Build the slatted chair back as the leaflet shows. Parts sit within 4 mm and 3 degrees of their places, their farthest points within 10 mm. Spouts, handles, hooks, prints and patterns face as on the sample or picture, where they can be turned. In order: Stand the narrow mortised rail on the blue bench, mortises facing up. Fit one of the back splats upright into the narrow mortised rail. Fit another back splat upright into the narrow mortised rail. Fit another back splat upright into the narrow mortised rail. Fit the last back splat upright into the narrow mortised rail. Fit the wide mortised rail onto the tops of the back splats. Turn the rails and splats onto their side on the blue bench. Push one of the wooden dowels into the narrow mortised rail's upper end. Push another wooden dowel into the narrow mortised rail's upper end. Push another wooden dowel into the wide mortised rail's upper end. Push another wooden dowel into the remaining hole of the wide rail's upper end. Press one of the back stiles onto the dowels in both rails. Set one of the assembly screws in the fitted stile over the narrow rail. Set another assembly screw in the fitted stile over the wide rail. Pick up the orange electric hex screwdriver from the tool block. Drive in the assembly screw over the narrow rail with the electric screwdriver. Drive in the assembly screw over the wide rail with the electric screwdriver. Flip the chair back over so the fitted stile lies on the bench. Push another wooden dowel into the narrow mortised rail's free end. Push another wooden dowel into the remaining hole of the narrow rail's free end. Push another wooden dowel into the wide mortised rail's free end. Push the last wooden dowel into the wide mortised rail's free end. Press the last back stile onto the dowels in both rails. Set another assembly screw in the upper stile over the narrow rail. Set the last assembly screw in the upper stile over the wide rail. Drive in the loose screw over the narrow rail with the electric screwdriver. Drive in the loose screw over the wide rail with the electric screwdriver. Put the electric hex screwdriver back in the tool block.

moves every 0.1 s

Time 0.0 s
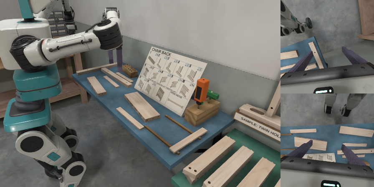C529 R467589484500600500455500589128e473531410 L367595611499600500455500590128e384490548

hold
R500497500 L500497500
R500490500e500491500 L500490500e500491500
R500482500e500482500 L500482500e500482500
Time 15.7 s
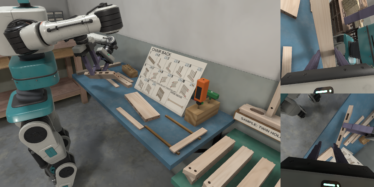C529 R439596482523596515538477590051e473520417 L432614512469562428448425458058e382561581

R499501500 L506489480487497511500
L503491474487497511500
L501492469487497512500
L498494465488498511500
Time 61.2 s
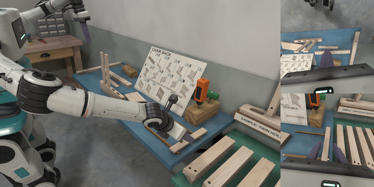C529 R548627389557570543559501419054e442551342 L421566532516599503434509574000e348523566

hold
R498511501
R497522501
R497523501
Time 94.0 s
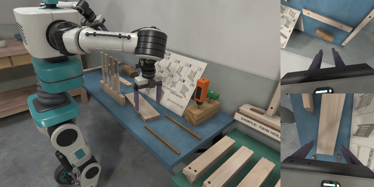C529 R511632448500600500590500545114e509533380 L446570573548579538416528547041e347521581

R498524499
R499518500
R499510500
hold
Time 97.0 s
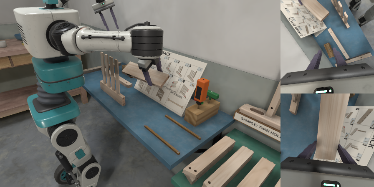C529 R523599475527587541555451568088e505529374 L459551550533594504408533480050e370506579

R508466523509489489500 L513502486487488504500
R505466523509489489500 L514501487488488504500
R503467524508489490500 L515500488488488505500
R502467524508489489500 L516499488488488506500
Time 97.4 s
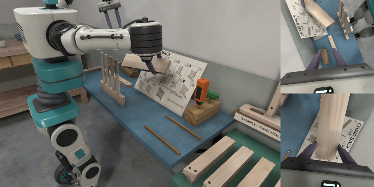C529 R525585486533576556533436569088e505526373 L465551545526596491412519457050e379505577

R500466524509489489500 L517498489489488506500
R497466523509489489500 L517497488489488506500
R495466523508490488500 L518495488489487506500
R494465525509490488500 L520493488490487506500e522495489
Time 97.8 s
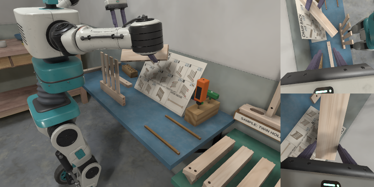C529 R524572495536564568511425565088e505525374 L472550540520596480419504441050e389504574

R493466525509491489500 L521492488490487506500
R493469523508492489500e502492507 L521490487490487506500
R494473520507493490500e502493507 L522490486490487506500
R495478516506495493500 L524490485490487506500
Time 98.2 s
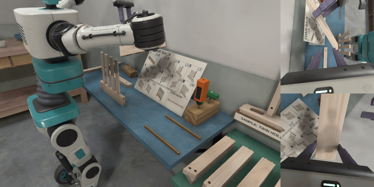C529 R521559505537549579489418556088e506523377 L482546535515594468433486427050e400503568

R497485511504497496500 L525491484490487506500
R499493505502498498500 L525494482489487506500
L526497480489487506500
R500499500501500501500 L525502480490488505500
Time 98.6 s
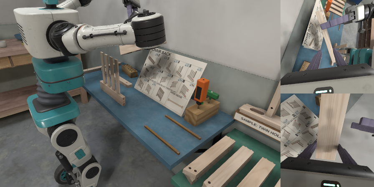C529 R521555508536545582484417553088e507522378 L493543527513589456451467419050e412505560

L522505480492490503500
R499499500501500501500 L517506484494492502500
L512505488495494501500
L506504493497497501500
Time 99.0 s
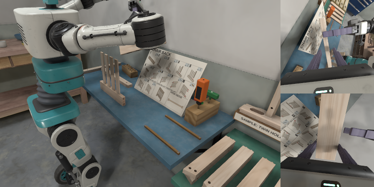C529 R521555508536544582484416552088e507522378 L501546519515584448464456418050e418508557

hold
hold
hold
hold
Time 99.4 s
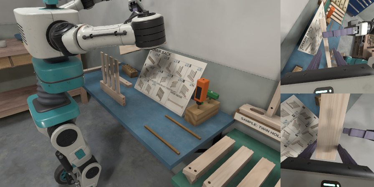C529 R520555508536544582484416552088e507522378 L501546519515584448464456418050e418508556

L502511495
L504522488
L505527484
L505527484
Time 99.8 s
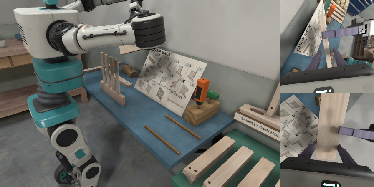C529 R521555508536544582484416552088e507522378 L503555514515584448464456418050e419512557

L504526484e502507501
L504524485
L504520487
L503515491
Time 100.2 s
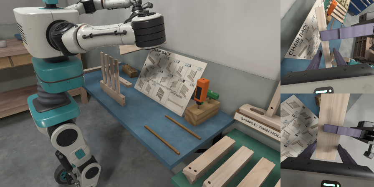C529 R520555508536544582484416552088e507522378 L505564508515584448464456418050e421515557

L501507495
hold
hold
L500500500500500499460
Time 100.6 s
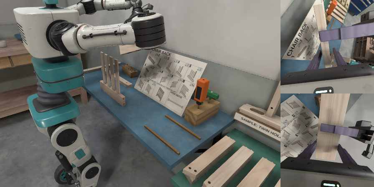C529 R520555508536544582484416552088e507522378 L505566507515584448464456418050e421516557

L500500500500500500460
L500499500500500500460
hold
L500500500500500500460
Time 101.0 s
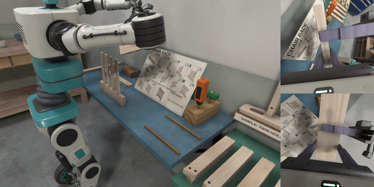C529 R521555508536544582484416552088e507522378 L505566507516584448464456418020e421516557

L500500500500500500476
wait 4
R500499500500500500525
hold
hold
hold
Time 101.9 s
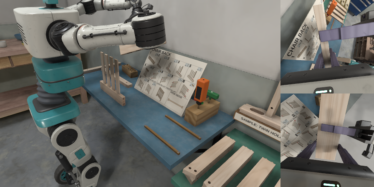C529 R521554508536544582484416552102e507522378 L505567507516584448464456418020e421516557

hold
hold
R496497493 L493497505501502501500
R491491481 L481496513503505504500
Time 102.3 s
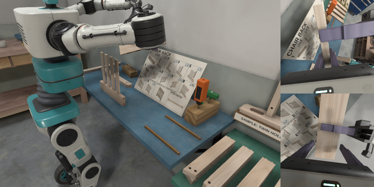C529 R520554507536544582485416552113e506522377 L504567508514584448463456418020e421516557

R488486474499500503460 L470502519505509506500
R487486473496501509460 L465514523506512507500
R488492476494500514460 L465525521506513507500
R489499481493499516500 L467530516505514507500
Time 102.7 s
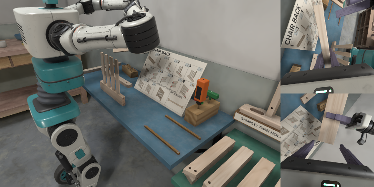C529 R515549496531552580495417556107e501522368 L490572517498589455454459421020e417516561

R491506483493499517460 L469522508503516508500
R491513483493498517462 L470504501502516508500
R491518482493498517500 L471490496501516507500
R491522482493497517500 L472482493501516507500
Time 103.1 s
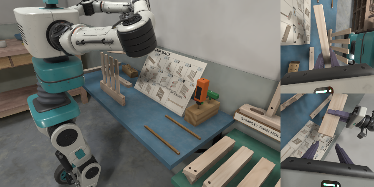C529 R511554488514566574514425565063e499524365 L477576518478589460440456433020e418518561

R491526483493496517500 L475481493500515508500
R491530482493496517500 L479485494500513507500
R491532482493496517500 L484491496500510506500e505494492
R491533483493496516500 L488494497500508505500
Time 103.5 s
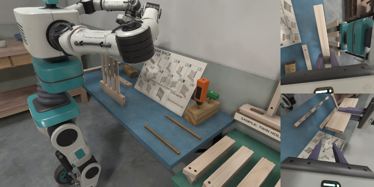C529 R507566480491574567527438573048e498528363 L467570515462586467433449446020e420515557

R491535484493496516500 L493496499500505503500
R490536485493496516500 L497498500
R489536486492496516500e505502506 L499499500
R488536486491497516500e507500509
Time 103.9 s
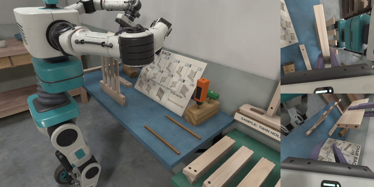C529 R502582473468576557536454581048e499530364 L465569515458585469432448449020e421515556

R488536487491498515500
R485538488492500516500
R483538490492502516500
R482538492492505515500
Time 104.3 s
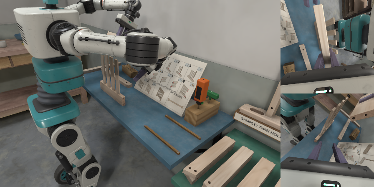C529 R496598468449572547545475586048e502532369 L465569515458585469432448449020e421515556

R481539493494508514500
R481539493496511512500
R482539493497514511500
R482537494499515510500e495510493
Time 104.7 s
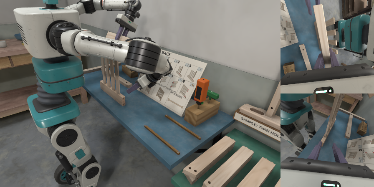C529 R488616465443565551561492578048e502538368 L465569515458585469432448449020e421515556

R484536494500515508500
R488533494500515506500
R491527495500512505500
R493520496501508503500
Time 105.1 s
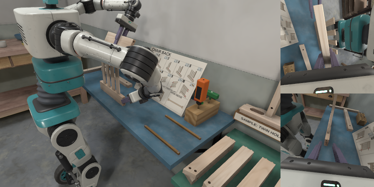C529 R482630463449559563577499564048e500542365 L465569515458585468432448449020e421515556

R496512498501505502500
R499505499
hold
hold
hold
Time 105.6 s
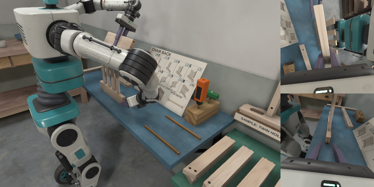C529 R481634462451557565580500560048e499544365 L465570515458585468432448449020e421515556

hold
hold
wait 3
R490501512
R481504525
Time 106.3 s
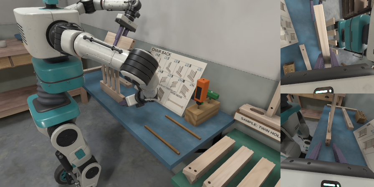C529 R478634466450557565580500560048e500544366 L465569515458585469432448449020e421515556

R476505532
R476506532e516507529
R481507525500499499500e513507526
R487507517
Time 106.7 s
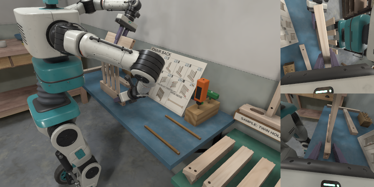C529 R469637478450558565579500561048e506548377 L465570515458585469432448449020e421515556

R493504508500500500500
R498501502
L500498500
R501500500500500500460
